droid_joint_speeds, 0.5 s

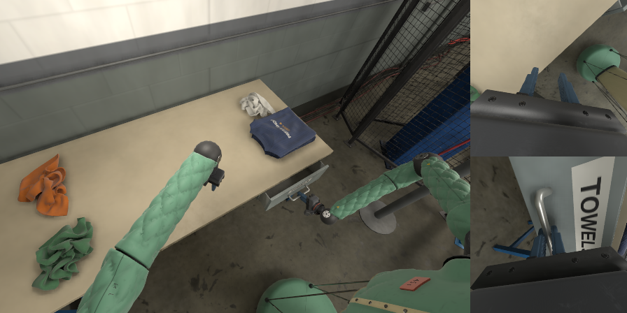R joints 49 57 -113 114 -38 -70 32, 584 -313 667, 91 -3 -42, 42 -1 91, 12. L joints 92 49 -96 108 90 -86 -1, 752 217 1062, 0 0 -100, -86 -50 0, 40. Torso joints 751. Base. Camera 412 402 1828, 43 -38 -82, -56 -83 9

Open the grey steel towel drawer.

[-0.14, 0.04, -0.01, 0.11, -0.14, -0.15, 0.01, 0.99, 0.00, 0.00, 0.00, 0.00, 0.00, 0.00, 0.00, 0.63, 0.000, 0.000, 0.000, 0.000]
